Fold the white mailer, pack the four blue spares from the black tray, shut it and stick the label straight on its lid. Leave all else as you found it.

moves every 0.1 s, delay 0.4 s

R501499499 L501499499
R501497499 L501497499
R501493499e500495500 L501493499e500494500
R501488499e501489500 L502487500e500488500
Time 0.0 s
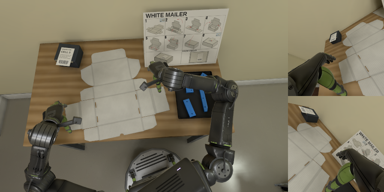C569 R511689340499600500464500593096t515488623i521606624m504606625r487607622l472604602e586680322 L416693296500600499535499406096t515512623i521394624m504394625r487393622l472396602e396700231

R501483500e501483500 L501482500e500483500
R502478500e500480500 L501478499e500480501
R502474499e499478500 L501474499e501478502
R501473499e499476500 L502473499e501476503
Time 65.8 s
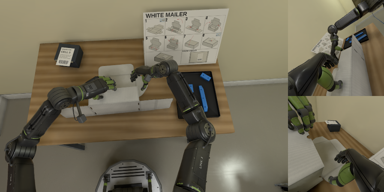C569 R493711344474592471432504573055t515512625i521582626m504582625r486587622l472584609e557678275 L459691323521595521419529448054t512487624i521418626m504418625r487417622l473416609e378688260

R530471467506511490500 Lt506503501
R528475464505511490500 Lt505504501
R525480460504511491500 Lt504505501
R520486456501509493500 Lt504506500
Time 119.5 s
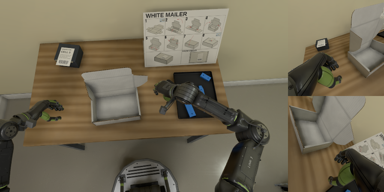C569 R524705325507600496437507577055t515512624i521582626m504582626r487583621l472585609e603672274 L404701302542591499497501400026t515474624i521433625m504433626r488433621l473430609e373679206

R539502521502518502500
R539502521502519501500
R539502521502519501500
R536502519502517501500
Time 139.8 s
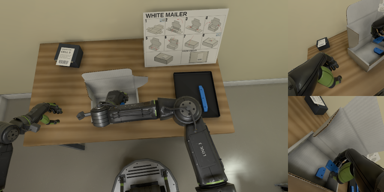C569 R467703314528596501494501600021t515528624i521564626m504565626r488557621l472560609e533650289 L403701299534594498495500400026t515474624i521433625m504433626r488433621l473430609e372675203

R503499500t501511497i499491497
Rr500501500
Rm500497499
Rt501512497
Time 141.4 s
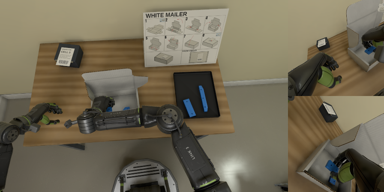C569 R454712311527596504487500599022t515528624i521564626m504564625r488557621l472560609e522656285 L403701299534594498495500400026t515474624i521433625m504433626r488433621l473430609e372676203

R501515499e498514495
R501506499e498507497
R501501499
hold
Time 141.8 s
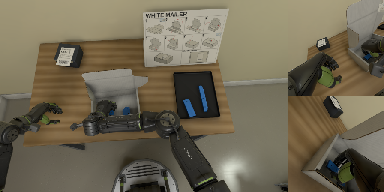C569 R454726311527596503487500599022t515528624i521564626m504564625r488557621l472560609e522669283 L403701299534594498495500400026t515474624i521433625m504433626r488433621l473430609e372676203

hold
hold
hold
R502499499
hold
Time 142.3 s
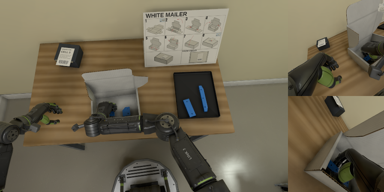C569 R454729311527596504487500599022t515528624i521564626m504564625r488557621l472560609e522673282 L403701299534594498495500400026t515474624i521433625m504433626r488433621l473430609e372676203

R502499500
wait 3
Rt501506499i500496499m500499500
Rt499500500i500499500m500499500
Rt500498500i500502500m500502500r500502500l500502500
Rt500496500i500504500m500504500r500505500l500505500
Rt500494500i500509500m500508500r500509500l500512500
Rt500496500i500507500m500506500r500510500l500512500
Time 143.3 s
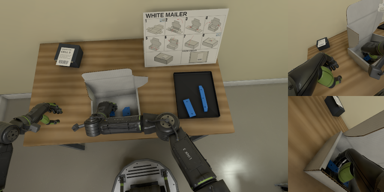C569 R455729311527596504487500599022t515527625i521564626m504565625r488557621l472560609e522673282 L403701299534594498495500400026t515474624i521433625m504433626r488433621l473430609e372676203

Ri500504500m500503500r500510501
hold
Rt500501500i500499500
hold
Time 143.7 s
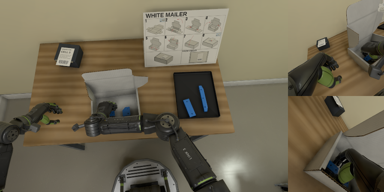C569 R455729311527596504487500599034t515522625i521571626m504570625r488564621l472569609e522673282 L403701299534594498495500400026t515474624i521433625m504433626r488433621l473430609e372676203

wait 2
R501498499
hold
R502489499
R502473499
R503461500
R505457500500499500500
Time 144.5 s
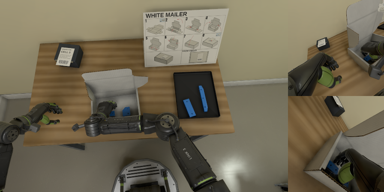C569 R455729311527596504487500599035t515522625i521572626m504572625r488572622l472574609e522673282 L403701299534594498495500400026t515474624i521433625m504433626r488433621l473430609e372676203

R512462500499496501500e513480510
R523471501499493501500e529476515
R537481504498489501500e544480517
R546491505497486501500e558489515
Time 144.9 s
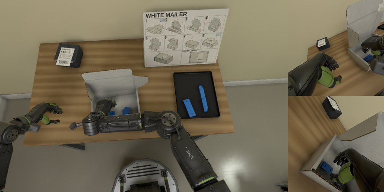C569 R455719311527596504487500599035t515522625i521572626m504572625r488572622l472574609e523669283 L403701299534594498495500400026t515474624i521433625m504433626r488433621l473430609e372676203

R551495505497484502500
R552497504497483502500
R551495505497483502500e567507496
R552496505497483502500e565505490
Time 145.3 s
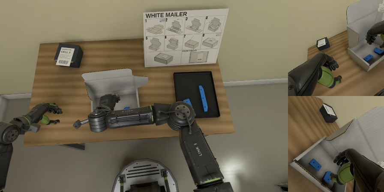C569 R464707312526597505476501597035t515522625i521572626m504572625r488572622l472574609e536660289 L403701299534594498495500400026t515474624i521433625m504433626r488433621l473430609e372676204

R552497505497484502500
R552497505497484502500
R552496506497483502500
R551498507497483502500
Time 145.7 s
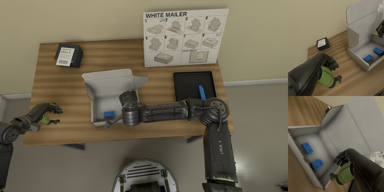C569 R486705315521598507452504588035t515522625i521572626m504572625r488572622l472574609e566660291 L403701299534594498495500400026t515474624i521433625m504433626r488433621l473430609e372676203

R550500507497483502500
R550501508497483502500
R549501509498483502500
R549501510498483502500
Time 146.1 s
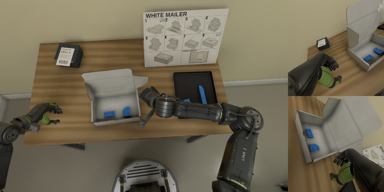C569 R508704317516598508432505573035t515522625i521572626m504572625r488572622l472574609e594660282 L403701299534594498495500400026t515474624i521433625m504433626r488433621l473430609e372676203

R549503509497483502500e520498478
R549503510497483502500e515496483
R549502510498483502500e510501487
R548502509498482502500e505503493
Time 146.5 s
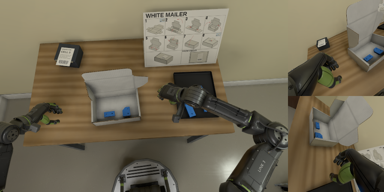C569 R530705321511599507415505552035t515522625i521572626m504572625r488572622l472574609e612660269 L403701299534594498495500400026t515474624i521433625m504433626r488433621l473430609e372676203

R548502509497482501500
R548503509497482501500
R547502509497482502500
R548503509497482501500
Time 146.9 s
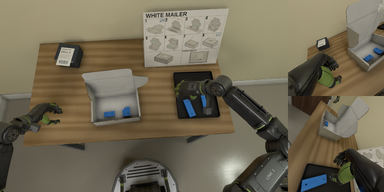C569 R551706326505600505404504529035t515522625i521572626m504572625r488572622l472574609e619659260 L403701299534594498495500400026t515474624i521433625m504433626r488433621l473430609e372676203

R537502507498486501500
R518500503
hold
hold
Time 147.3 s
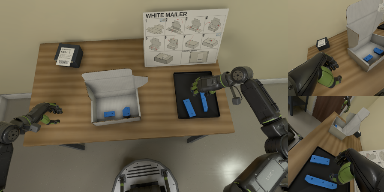C569 R571707330501600502400501502035t515522625i521572626m504572625r488572622l472574609e618661261 L403701299534594498495500400026t515474624i521433625m504433626r488433621l473430609e372676203

hold
hold
hold
R499500499
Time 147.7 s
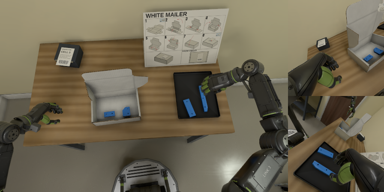C569 R581708332499600500400499490035t515522625i521572626m504572625r488572622l472574609e616661264 L403701299534594498495500400026t515474624i521433625m504433626r488433621l473430609e372676203

hold
hold
R500499499
hold
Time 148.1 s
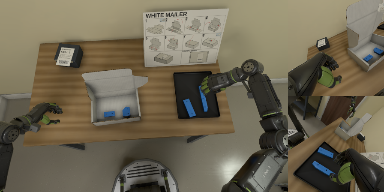C569 R581708332500600500400500490035t515522625i521572626m504572625r488572622l472574609e615661264 L403701299534594498495500400026t515474624i521433625m504433626r488433621l473430609e372676203

R500502499t500499500i500501500m500501500r500501500l500501500
R499517499
R498532498
R499536498e497511501
R500533498e497509501
R500528499
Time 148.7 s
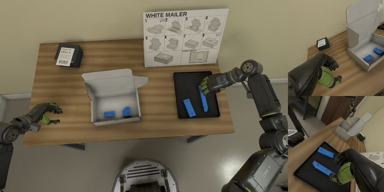C569 R581709332500600500400500490035t515522625i521572626m504572625r488572622l472575609e615661264 L403701299534594498495500400026t515474624i521433625m504433626r488433621l473430609e372676203

R499523499
R500512499
hold
hold
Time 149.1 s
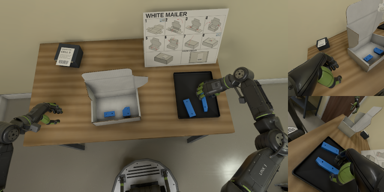C569 R580725332500600500400500490036t515521625i521573626m504573625r488573622l472575609e614666265 L403701299534594498495500400026t515474624i521433625m504433626r488433621l473430609e372676203

R500499499
Rt500506500i500493500m500495500r500494500l500495500
hold
Rt500506500i500492500m500495500r500494500l500495500
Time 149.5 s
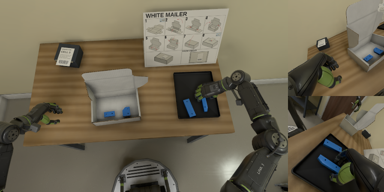C569 R580730332500600500400500490036t515521625i521573626m504573625r488573622l472575609e613669265 L403701299534594498495500400026t515474624i521433625m504433626r488433621l473430609e372676203

Rt500505500i500492500m500495500r500494500l501495500
Rt500505500i500492500m500495500r500494500l501495500
Rt500505500i500492499m500495500r500494500l500495500
Rt500500499i500498499m500494500r500499499l500495500
Rm500494500l500495500
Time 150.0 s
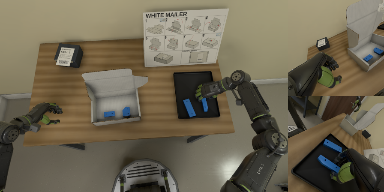C569 R580730332500600500400500490024t515527625i521566626m504567625r488566622l472570609e613669265 L403701299534594498495500400026t515474624i521433625m504433626r488433621l473430609e372676203

Rt500505499i500496499m500499500r500498499l500493500
Rt500513498i500493499m500500499r500499500l500494500
Rt501519495i499490497m500499498
Rt502522494i499488496m501496498r500498499
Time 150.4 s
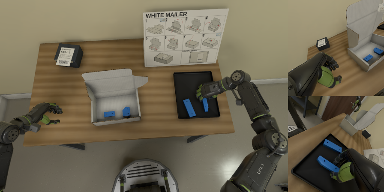C569 R580730332500600500400500490019t515527625i521561626m504561626r487562622l472563609e613669265 L403701299534594498495500400026t515474624i521433625m504433626r488433621l473430609e372676203

hold
Rm500495498
Rm500495498
hold
